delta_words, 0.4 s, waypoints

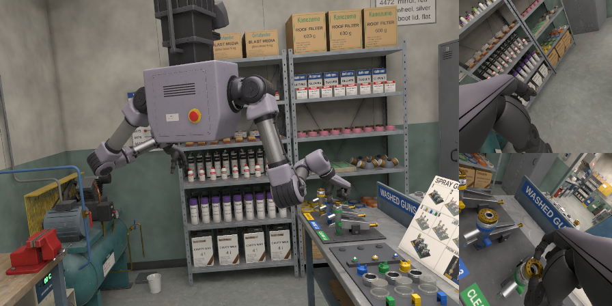R 417 442 1503, -3 100 -1, 94 3 35, 16, tips 15 25 108, 23 68 110, 5 44 63, -12 42 55, -28 40 51. L -277 300 1836, 0 100 0, -43 0 -90, 96, tips 15 12 123, 26 -105 124, 5 -106 125, -16 -106 122, -40 -102 103. Base. Camera 583, -1 13 99, 100 8 0

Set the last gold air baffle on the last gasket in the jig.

R down 11 tipaway 0 close 15t501507498i499492497m500500500r500500500l500500500 L right 0 B500500500
